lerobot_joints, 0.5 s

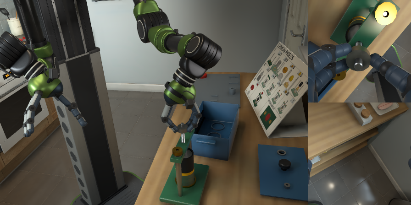R joints 34 -11 135 41 -105 53, 455 -357 333, 67 -24 -71, 1 -95 32, 126, tips 0 -75 146, 12 74 147, -12 74 147. L joints -21 39 57 40 -102 84, 615 -57 236, 1 0 -100, -55 -84 0, 22, tips 0 20 144, 12 -19 145, -12 -19 145. Torso joints 827. Base. Camera 1102 -580 707, -67 58 -47, 69 72 -9
{"right_j1.pos": 33.6, "right_j2.pos": -11.2, "right_j3.pos": 135.2, "right_j4.pos": 41.3, "right_j5.pos": -105.3, "right_j6.pos": 52.6, "right_grip.pos": 100, "right_thumb_x.pos": 0.0, "right_thumb_y.pos": -74.9, "right_thumb_z.pos": 145.6, "right_index_x.pos": 11.5, "right_index_y.pos": 73.7, "right_index_z.pos": 146.7, "right_middle_x.pos": -11.5, "right_middle_y.pos": 73.7, "right_middle_z.pos": 146.7, "left_j1.pos": -20.9, "left_j2.pos": 38.8, "left_j3.pos": 57.4, "left_j4.pos": 39.9, "left_j5.pos": -102.0, "left_j6.pos": 84.0, "left_grip.pos": 18, "left_thumb_x.pos": 0.0, "left_thumb_y.pos": 20.3, "left_thumb_z.pos": 143.6, "left_index_x.pos": 11.5, "left_index_y.pos": -19.0, "left_index_z.pos": 145.3, "left_middle_x.pos": -11.5, "left_middle_y.pos": -19.4, "left_middle_z.pos": 145.2, "t1.pos": 827.3, "forward.pos": 0.0, "left.pos": 0.0, "turn_left.pos": 0.0}

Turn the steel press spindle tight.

{"right_j1.pos": 33.6, "right_j2.pos": -11.2, "right_j3.pos": 135.2, "right_j4.pos": 41.3, "right_j5.pos": -105.3, "right_j6.pos": 52.6, "right_grip.pos": 100, "right_thumb_x.pos": 0.0, "right_thumb_y.pos": -74.8, "right_thumb_z.pos": 145.6, "right_index_x.pos": 11.5, "right_index_y.pos": 73.6, "right_index_z.pos": 146.8, "right_middle_x.pos": -11.5, "right_middle_y.pos": 73.6, "right_middle_z.pos": 146.8, "left_j1.pos": -21.9, "left_j2.pos": 28.8, "left_j3.pos": 74.4, "left_j4.pos": 32.7, "left_j5.pos": -78.8, "left_j6.pos": 125.3, "left_grip.pos": 19, "left_thumb_x.pos": 0.0, "left_thumb_y.pos": 21.3, "left_thumb_z.pos": 143.6, "left_index_x.pos": 11.5, "left_index_y.pos": -20.0, "left_index_z.pos": 145.3, "left_middle_x.pos": -11.5, "left_middle_y.pos": -20.4, "left_middle_z.pos": 145.2, "t1.pos": 827.3, "forward.pos": 0.2, "left.pos": 0.0, "turn_left.pos": 0.0}
